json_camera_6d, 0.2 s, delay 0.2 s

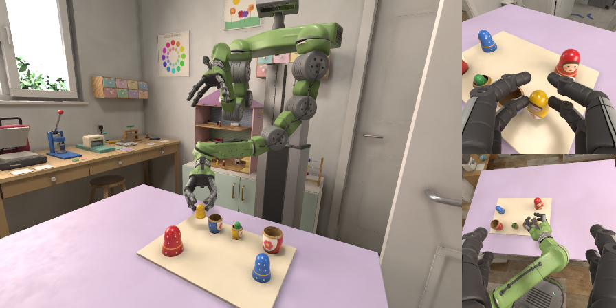R -86 -210 837, -17 88 -45, -92 2 38, 126, tips 18 -74 147, 18 74 147, -18 74 147, -18 -74 147. L -99 161 715, 5 68 -73, -100 -2 -8, 20, tips 18 18 147, 18 -18 147, -18 -20 147, -18 20 147. Base. Camera 426, 4 -97 -24
{"right": {"position": [-0.086, -0.210, 0.837], "rotation": [-0.344, -0.476, -0.810, -0.924, 0.017, 0.382], "gripper": 0.126, "thumb": [0.018, -0.074, 0.147], "index": [0.018, 0.074, 0.147], "middle": [-0.018, 0.074, 0.147], "ring": [-0.018, -0.074, 0.147]}, "left": {"position": [-0.099, 0.161, 0.715], "rotation": [0.074, -0.732, -0.678, -0.996, -0.022, -0.084], "gripper": 0.020, "thumb": [0.018, 0.018, 0.147], "index": [0.018, -0.018, 0.147], "middle": [-0.018, -0.020, 0.147], "ring": [-0.018, 0.020, 0.147]}, "base": [0.000, 0.000, 0.000]}

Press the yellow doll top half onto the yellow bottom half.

{"right": {"position": [-0.084, -0.210, 0.837], "rotation": [-0.343, -0.476, -0.810, -0.924, 0.015, 0.382], "gripper": 0.126, "thumb": [0.018, -0.074, 0.147], "index": [0.018, 0.074, 0.147], "middle": [-0.018, 0.074, 0.147], "ring": [-0.018, -0.074, 0.147]}, "left": {"position": [-0.027, 0.137, 0.680], "rotation": [-0.059, -0.742, -0.668, -0.980, -0.083, 0.179], "gripper": 0.020, "thumb": [0.018, 0.018, 0.147], "index": [0.018, -0.018, 0.147], "middle": [-0.018, -0.015, 0.146], "ring": [-0.018, 0.016, 0.147]}, "base": [0.000, 0.000, 0.000]}
